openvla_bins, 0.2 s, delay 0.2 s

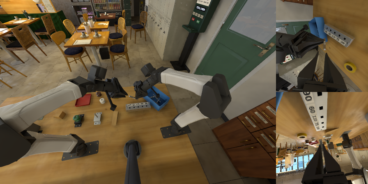R -7 39 634, -74 54 41, 19 74 -64, 7. L -79 21 567, 67 10 73, -67 50 55, 22. Camera 641, 0 -64 -77

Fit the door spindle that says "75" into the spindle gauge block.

128 128 128 128 128 128 0 132 130 140 121 133 127 74
